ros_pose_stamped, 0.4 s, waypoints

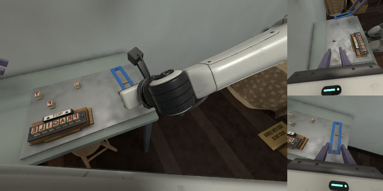R 417 64 106, 59 39 -71, 55 -84 0, 51. L 420 487 194, 29 -61 -74, -90 -43 0, 34. Base. Camera 143 4 443, 59 3 -80, 5 -100 0
right_pose: {position: {x: 0.4166, y: 0.0639, z: 0.1061}, orientation: {x: -0.886, y: -0.265, z: -0.365, w: 0.109}}
right_gripper: {position: 0.0506}
left_pose: {position: {x: 0.4202, y: 0.4871, z: 0.1941}, orientation: {x: 0.788, y: -0.500, z: 0.304, w: 0.191}}
left_gripper: {position: 0.0337}
base: {forward: 0.0000, left: 0.0000, turn_left: 0.000}

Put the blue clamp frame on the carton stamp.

right_pose: {position: {x: 0.3859, y: 0.1253, z: 0.1235}, orientation: {x: -0.803, y: -0.459, z: -0.330, w: 0.190}}
right_gripper: {position: 0.0407}
left_pose: {position: {x: 0.4203, y: 0.4872, z: 0.1941}, orientation: {x: 0.788, y: -0.500, z: 0.304, w: 0.191}}
